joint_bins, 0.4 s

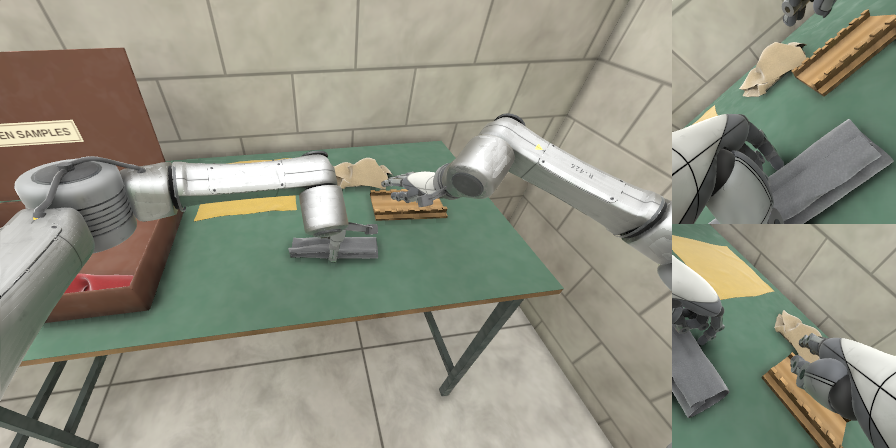R joints 44 63 -34 109 -124 70 -147, 614 -238 915, 5 0 -100, 96 26 5, 40, tips 30 104 101, 29 155 105, 5 166 110, -20 156 105. L joints 79 27 -79 89 -134 72 -101, 622 -67 832, 1 0 -100, -99 14 -1, 42, tips 12 -11 130, 16 -91 132, 7 -47 80, -11 -43 71. Torso joints 668. Base. Camera 134 -10 1373, 72 -9 -69, -12 -99 0

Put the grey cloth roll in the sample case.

128 128 128 128 128 128 128 99 128 128 128 128 128 128 128 128 128 128 128 128 128 128 128 128 128 128 128 96 128 126 125 128 131 125 128 128 128 128 128 128 128 128 128 128
